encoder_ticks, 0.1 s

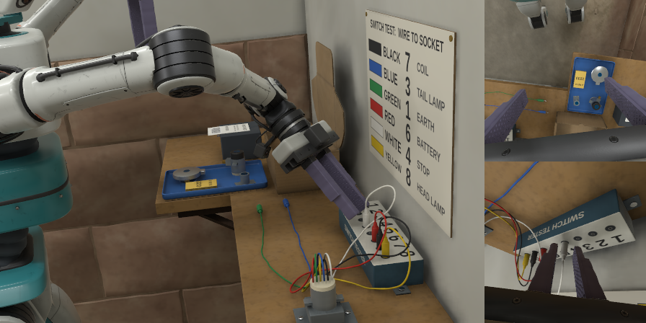R joints 103 32 -122 87 -118 84 -59, 603 -351 77, 35 -59 -73, 87 50 2, 26. L joints 127 16 -83 91 -52 105 -97, 342 26 351, 0 0 -100, 0 100 0, 128. Torso joints 361. Camera 135 -1183 507, 29 90 -33, 94 -34 -10
3216,2416,658,3038,705,3005,1374,26,3497,2232,1108,3087,1451,3241,940,128,361

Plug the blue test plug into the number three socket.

3230,2440,704,3042,773,3004,1369,26,3497,2232,1108,3087,1451,3241,940,128,361
